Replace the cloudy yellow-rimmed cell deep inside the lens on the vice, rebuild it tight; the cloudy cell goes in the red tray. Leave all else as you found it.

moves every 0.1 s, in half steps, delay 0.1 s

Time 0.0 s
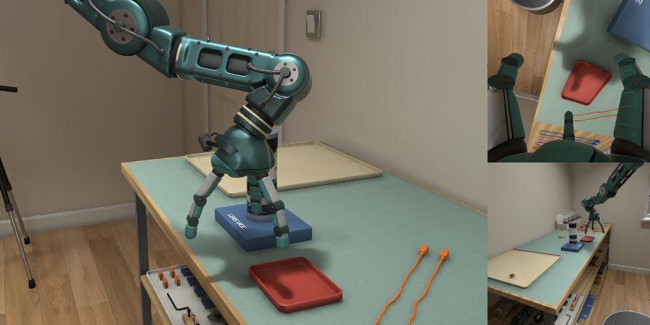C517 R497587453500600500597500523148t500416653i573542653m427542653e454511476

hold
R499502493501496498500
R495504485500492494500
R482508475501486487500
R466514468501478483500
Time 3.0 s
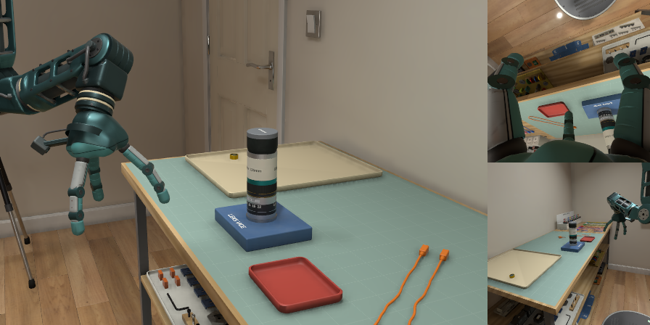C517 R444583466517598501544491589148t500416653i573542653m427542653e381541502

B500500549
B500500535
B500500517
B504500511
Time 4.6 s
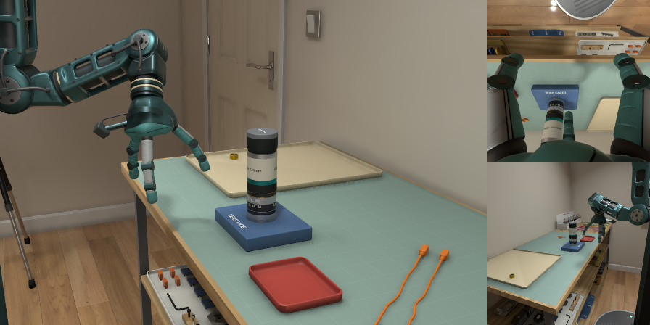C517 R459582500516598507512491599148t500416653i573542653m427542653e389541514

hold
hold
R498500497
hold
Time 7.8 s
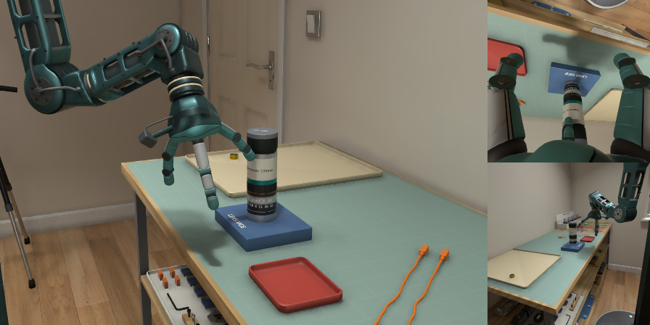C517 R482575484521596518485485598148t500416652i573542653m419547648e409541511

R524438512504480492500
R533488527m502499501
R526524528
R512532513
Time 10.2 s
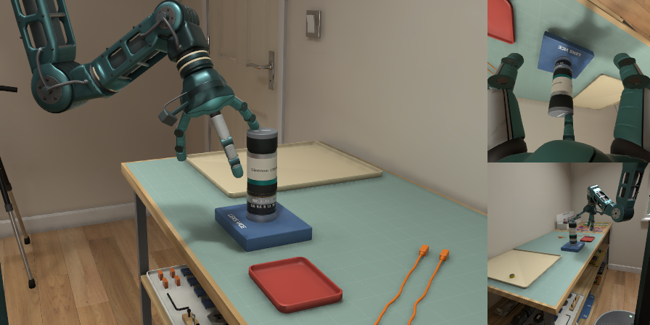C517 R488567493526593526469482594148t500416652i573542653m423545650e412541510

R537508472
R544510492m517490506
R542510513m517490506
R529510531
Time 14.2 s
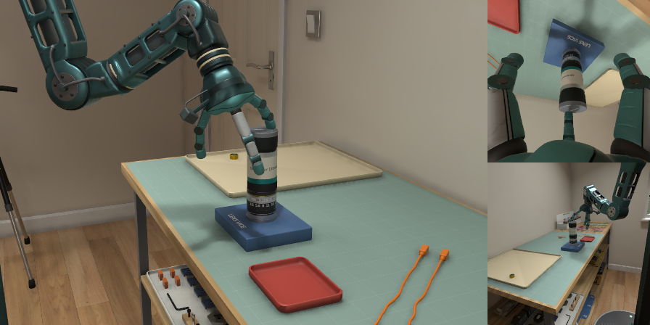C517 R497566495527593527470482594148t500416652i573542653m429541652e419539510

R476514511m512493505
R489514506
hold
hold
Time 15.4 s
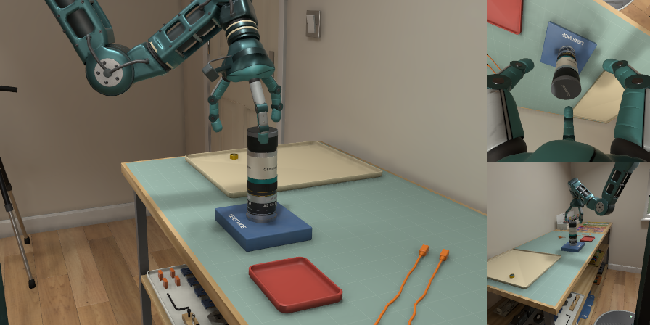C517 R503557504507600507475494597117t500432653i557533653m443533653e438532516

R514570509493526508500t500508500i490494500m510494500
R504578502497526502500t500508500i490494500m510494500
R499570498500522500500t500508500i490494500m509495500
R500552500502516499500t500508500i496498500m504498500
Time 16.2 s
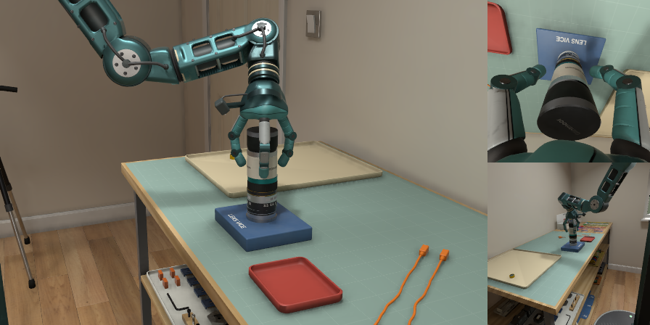C517 R507577507500600500500500600076t500452653i540523653m461523653e442529519

Rt500504500i498499500m501499500
Rt500508500i499499501m501500501
Rt500509501i502501501m497501501
Rt500512500
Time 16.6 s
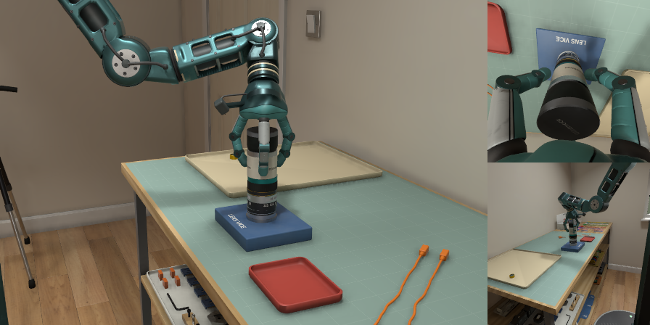C517 R507577507500600500500500600061t500460652i532519652m468519652e442529519

R500500500500498500500t500504499i492495498m508495498
R498500501500484500500t500515494i477486491m523487491
R500500503500466500500t500526488i464479481m535480482
R500500503500436500500t500530485i462478477m537479478
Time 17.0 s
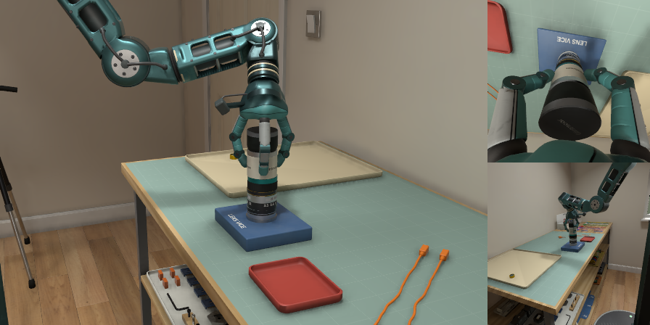C517 R507577507500600500495500600053t500466652i530518652m470517651e441530518

R498500501500410500500t500529486m536479479
R498498501502398499500i463478478
R498498501502396499500t500528487
R498500501499394498500i463478478
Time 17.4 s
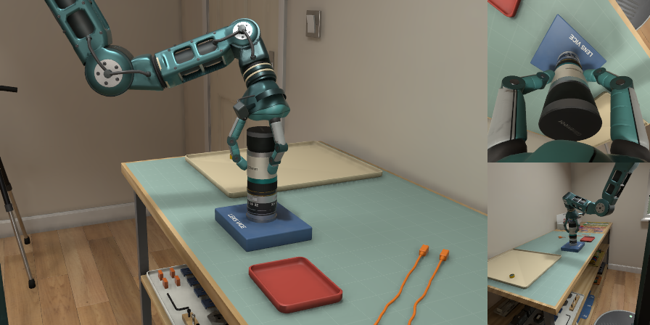C517 R507577507499600501441499581051t500467651i530517652m471517651e432534517

R500498500499402498500
R500496500500438497500
R500492500
R500488500500496500500
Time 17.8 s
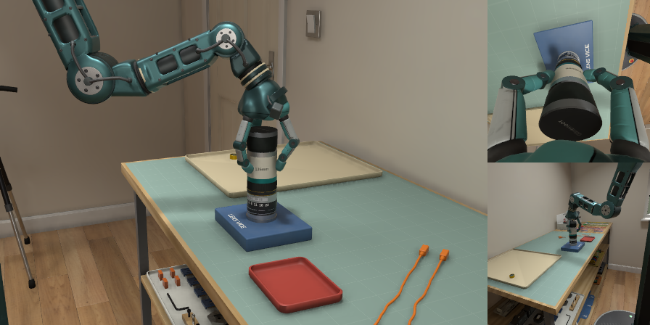C517 R507577507500600500404500528051t500467651i530517652m471517651e426537514

R502488499500500500500
hold
R500492500i463477477m535478478
Ri463477477m535478478
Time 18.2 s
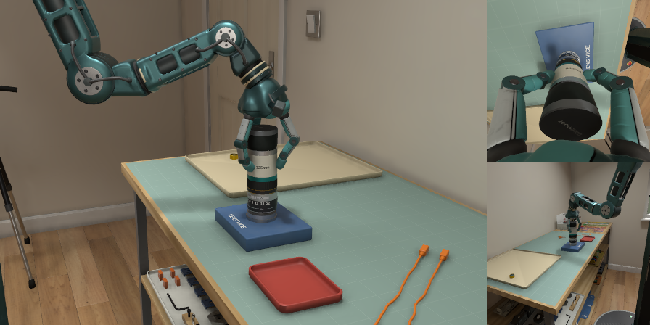C517 R507576507500600500404500527051t500467651i530517652m471517651e426537514

Ri463477477m535478478
R498492501i464477477m535478478
R498488501i464477477m535478478
R497478500i464477477m535478478
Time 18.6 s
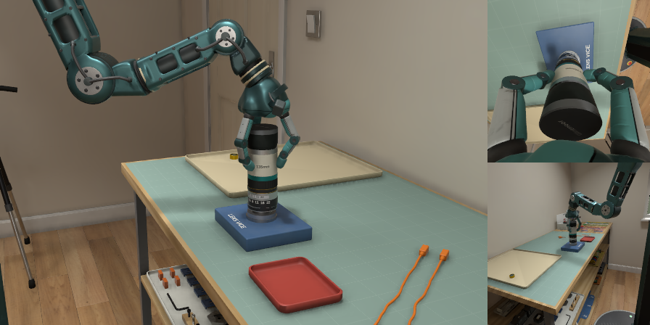C517 R507576507500600500404500527051t500467651i530517652m471517651e427537514

R500462500i464477477m535478478
R507442502500504500500i464477477m535478478
R516434508500510500500i464477477m535478478
R548454524500512500500i464476477m535478478
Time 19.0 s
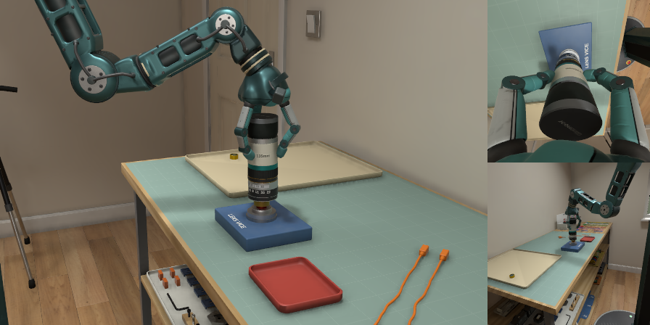C517 R507569507500600500404500528051t500467651i530517652m471517651e429536514

R582482538500510500500i464476477m535477478
R601498547500510500500i464476477m535477478
R601506547500510500500i464476477m535477478
R587528542499508498500i464476477m535477478
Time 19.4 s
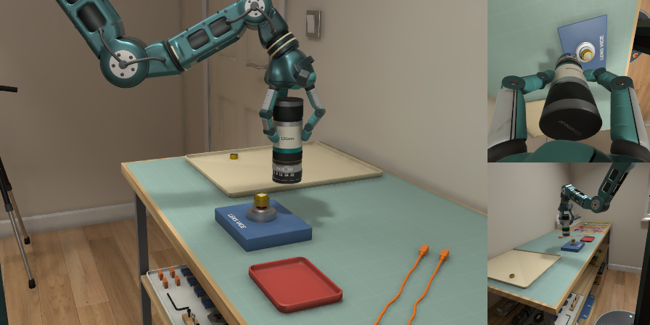C517 R522564514499600500407499536051t500467651i530517652m471517651e444528517

R565552533500506497500t500528488i464476477m535477478
R536574518500504497500i464476477m535477478
R512582506i464476477m535477478
R500570500i464476477m535477478
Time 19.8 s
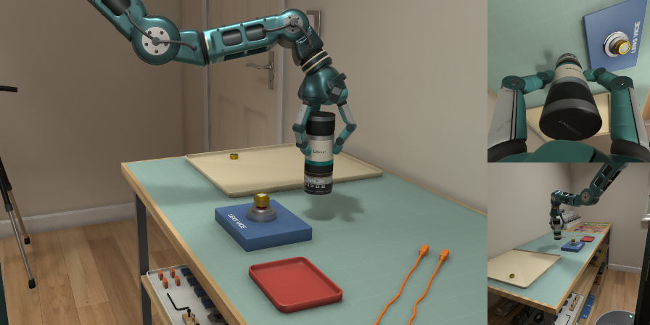C517 R537575521499600500408499540051t500467651i530517652m471517651e456519521

R497548500i464476477m535477478
R499530498i464476477m535477478
R497520500i464475477m535477478
R500508500t500527488i464475477m535477478
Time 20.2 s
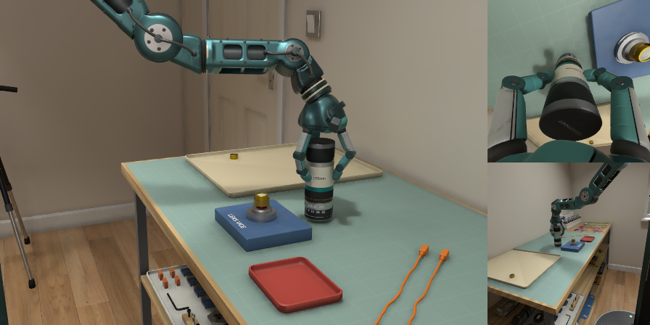C517 R537587522500600500408500540051t500467651i530517652m471517651e456518521

Ri464475477m535476478
Ri464475477m535476478
Ri464475477m535476478
R497502500t500521492i472480485m527481486
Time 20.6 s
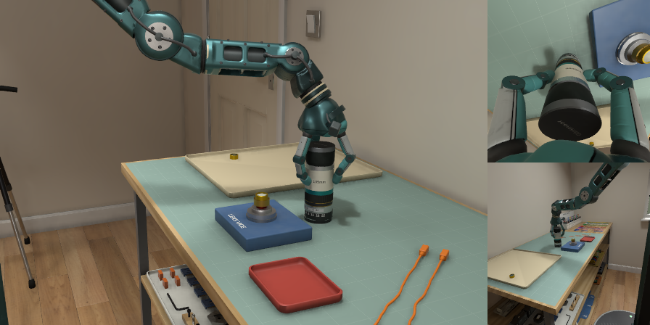C517 R537589521500600500408500540051t500467651i530517652m471517651e457517521

R497502500t500507498i490493497m510493497
Rt500499500i500500501m500500501
Rt500499500i501501500m499500500
Rt500499500i501501500m499501500
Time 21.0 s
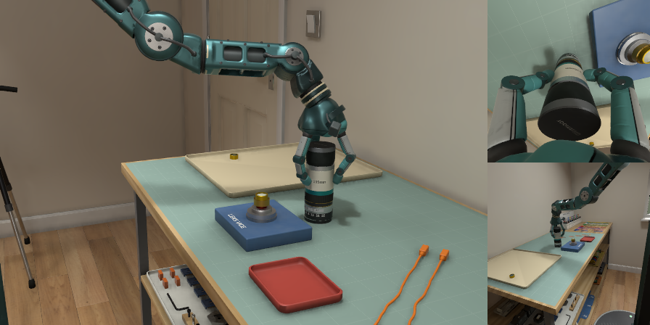C517 R537588521500600500408500540054t500465652i531518652m470517652e457517521

R500492500t500499499i502501499m499501499
R500474500t500495500i505503500m495503500
R500446500t500494500m494503500
R497422500
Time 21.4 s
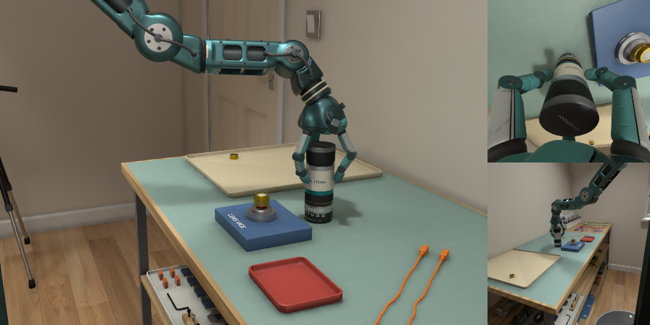C517 R537586521500600500408500540060t500462651i533519652m467519652e456518521

R496406498t500498501m498501501
R489406496501502502500
R460436480501508502500
R428474464498512501500
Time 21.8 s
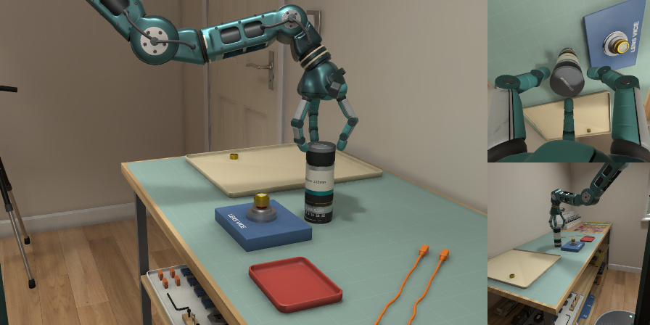C517 R536568521501600500409500541069t500457653i536521652m463521652e455519521

R409498459498514501500
R407508457501516502500
R414530460501516502500
R429554466500514503500
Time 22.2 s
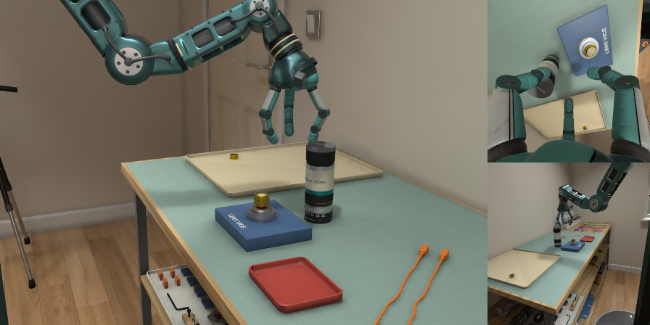C517 R519565513501600500413500550068t500457653i536521652m463521653e441530517

R452574476498512501500
R472582486498508501500
R485570494498506501500
R493550498500504500500
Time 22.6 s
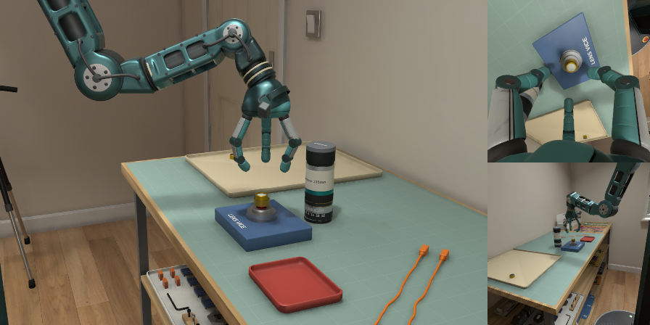C517 R508579507500600500418500557068t500457653i536521652m463521653e429536515

R497526500
hold
hold
hold
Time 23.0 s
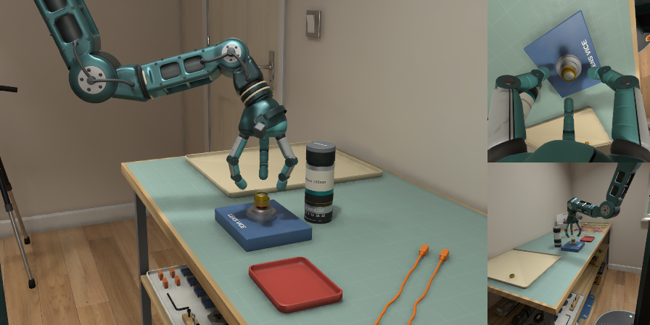C517 R507586507500600500419500558068t500457653i536521652m463521653e427537515

R500514500t500506500i496497500m505497500
R497528500t500512500i491495500m510494500
R497532500t500513500i490494501m511494500
R499528498t500502499i498499500m503498499
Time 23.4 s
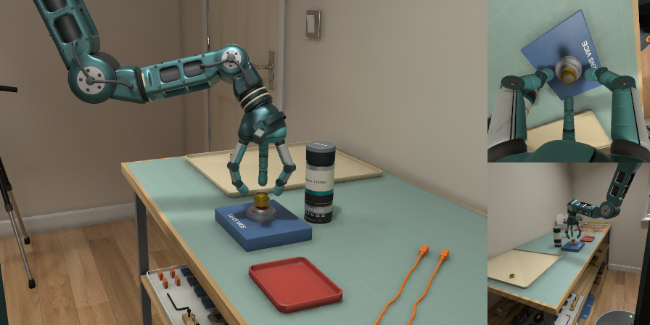C517 R506590507500600500419500558053t500466653i531518652m470517653e426537515

R500518500t500507498i492495498m509495497
Rt500503500i496498500m503498500
Rt500505499i494497498m505497499
Rt500499501i500500501m499501501
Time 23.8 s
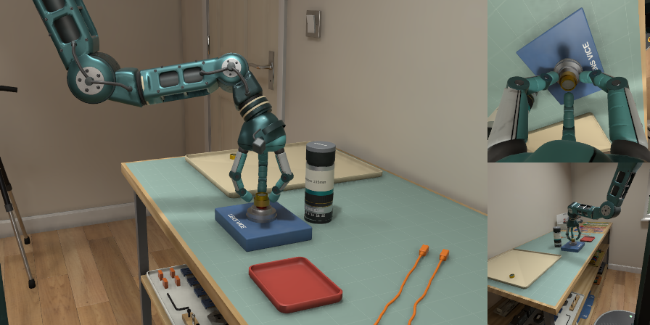C517 R506593507500600500419500558039t500473652i524514652m477514652e426537515

Rt500501501i499499501m500500501
Rt500506501i495497501m505497501
Rt500512500i490494500m509495500
Rt500509500i492496500
Rt500504498i495497498m505497498
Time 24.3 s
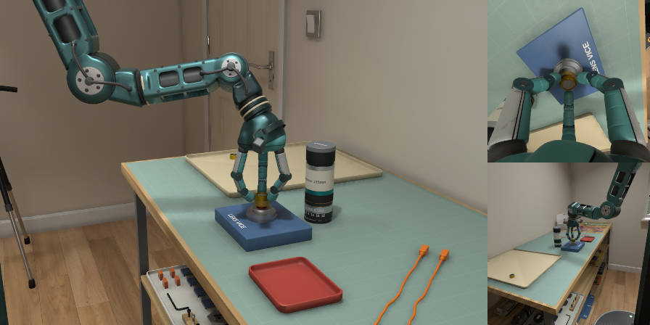C517 R506593507500600500419500558027t500479653i519511653m481511653e426537515

Rt500505497i493496496m508496496
Rt500508496i490494495m510494495
Rt500509497i489494495m510494495
Rt500509497i489493495m511493495
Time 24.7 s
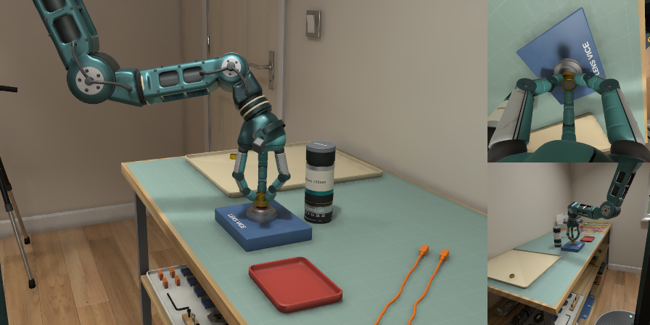C517 R506593507500600500419500558021t500482652i516509652m484510652e426537515

R500498500t500510496i488493494m512493494
R500488500t500511495i487492493m513492493
R500478497i485492493m514492493
R502468483500502500500t500512494i484491491m515491492
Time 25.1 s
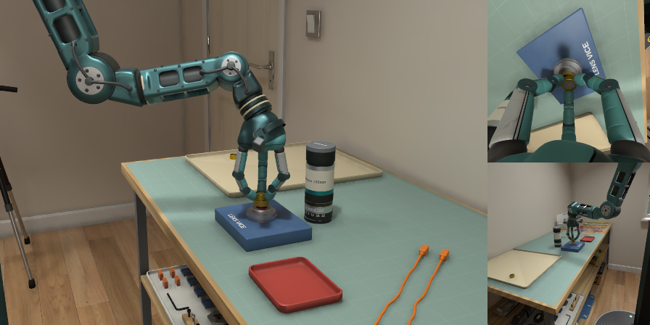C517 R506592507500600500419500558020t500482652i516509652m484509652e426537515

R505466466500504500500t500513494i483490491m516490492
R510484437500508500500
R512506413500510500500
R514516402500510500500
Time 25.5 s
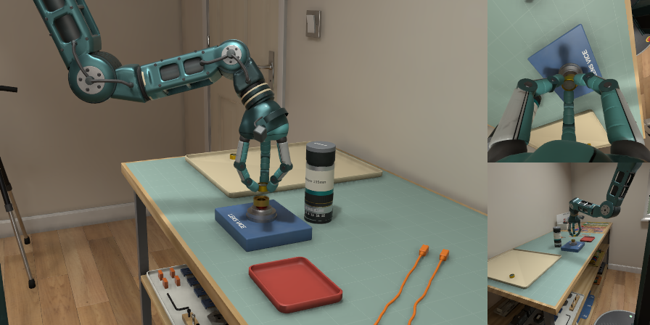C517 R507586500500600500421500561020t500483652i516509652m484509652e428536513

R515518401500512500500
R515518401500512500500
R514518402497510500500
R514518402497510500500
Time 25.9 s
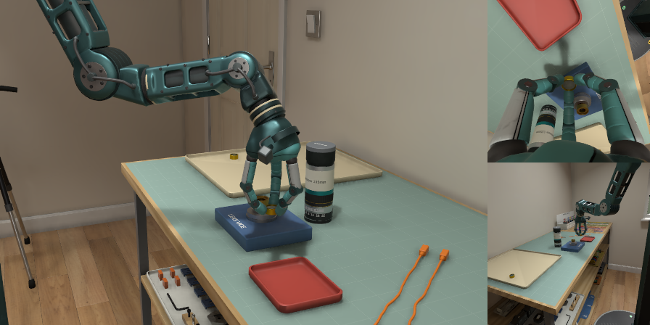C517 R511590478500600501426499567020t500483652i516509652m484509652e434533505

R514518402500512500500
R514524409500512500500
R512534420499510498500
R506538448
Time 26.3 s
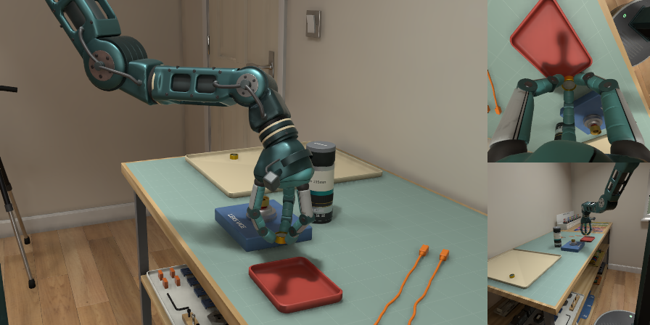C517 R514595457499600501432499573020t500483652i516509652m484509652e442527495

R502534476
R501522494
hold
hold
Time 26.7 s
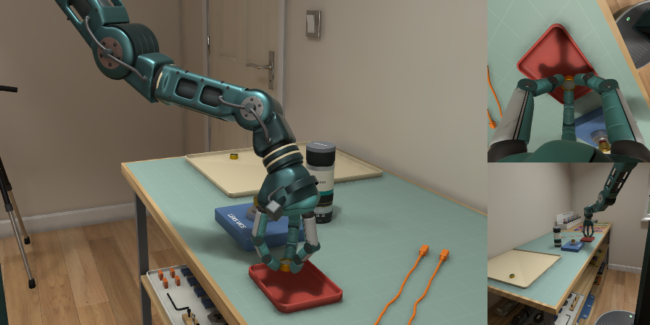C517 R515602450500600501434499575020t500483652i516509652m484509652e447522490

R498502501
R500510500e501510502
R500520500e501520502
R501524502e501528502
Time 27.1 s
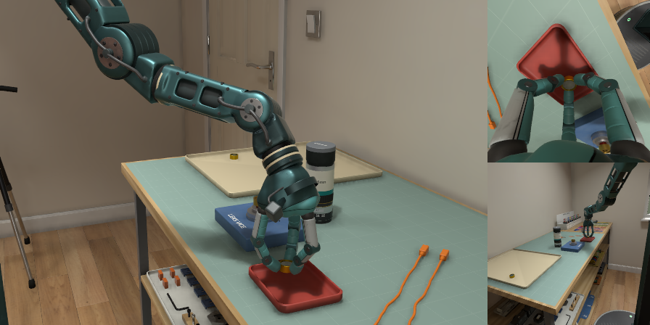C517 R515602450500600500434500575020t500483652i516509652m484509652e447523490

R501518502e500520500
hold
hold
hold
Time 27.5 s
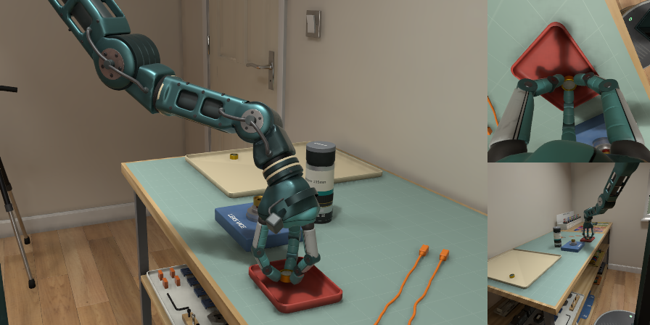C517 R515606450500600500434500575020t500483652i516509652m484509652e447527490

hold
hold
R500506500
R498510501
R498508501
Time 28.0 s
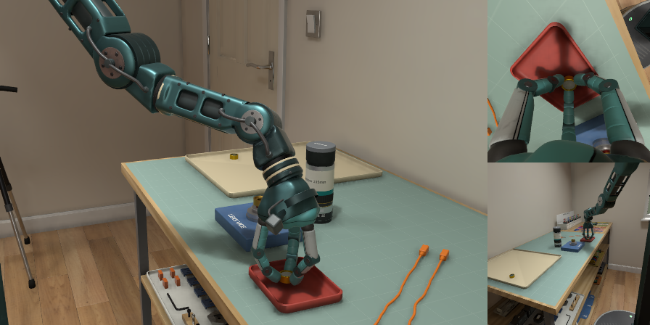C517 R515607450500600500434500575020t500483652i516509652m484509652e447526490

hold
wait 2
Rt500506497i491495496m509495496
Rt500499500i499500500m501500500
Ri501500500m499500500
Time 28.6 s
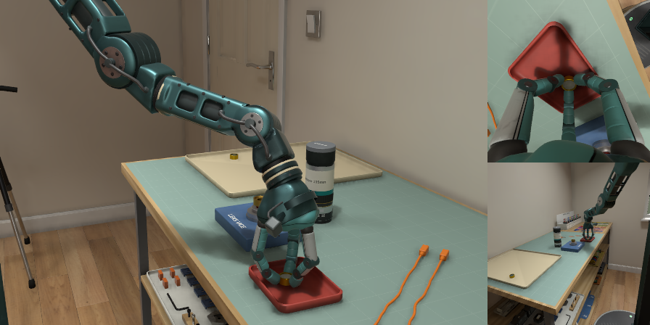C517 R515608450500600500434500575020t500482652i516509652m484509652e447526490

R500500500500502500500t500499500i501501500m499501500
Rt500498499i501501499m499501499
R502496499i502501499m498501499
R500476500t500492500i507504500m493504500
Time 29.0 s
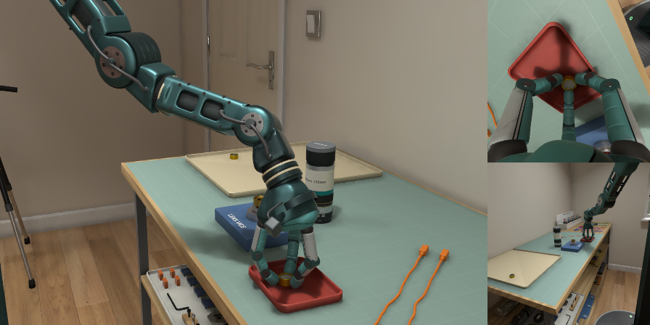C517 R515608450500600500434500575025t500480652i518510653m482510653e447526490

R499454506500498500500
R494442532502492499500
R490438560504486495500t500498500
R486446584505480494500t500499500
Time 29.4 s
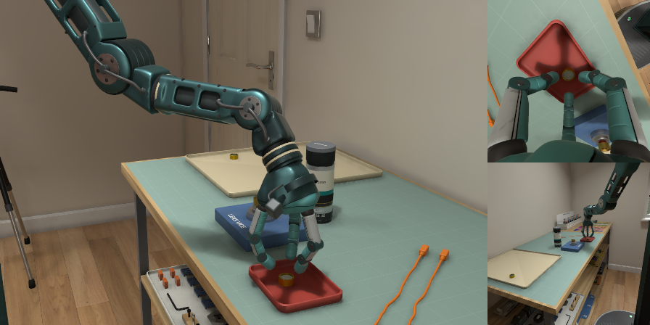C517 R514599453501600500432500574039t500472652i524514653m476514653e443530493

R485454599507474492500
R485460606506474491500
R485462606507474490500
R485466606507474490500
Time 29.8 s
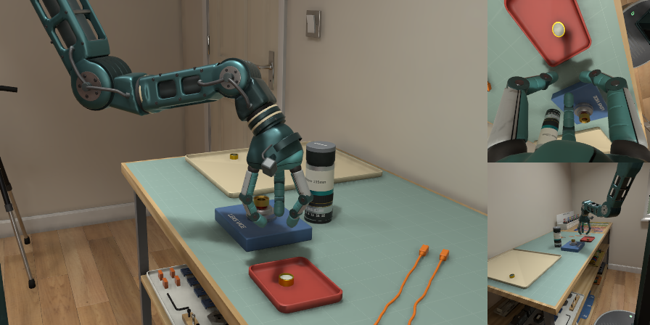C517 R511589472507600504421503562041t500472652i525514653m475514653e432538502

R484472608506474491500
R484480608506472491500
R485486609506472488500
R485494609505474486500
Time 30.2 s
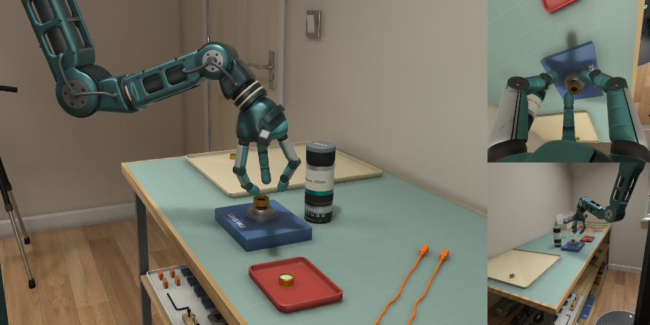C517 R508582496513599510411507545041t500472652i525514653m475514653e422543510

R483500610503474488500
R483504610503474488500
R483506610503474488500
R485508609505474486500
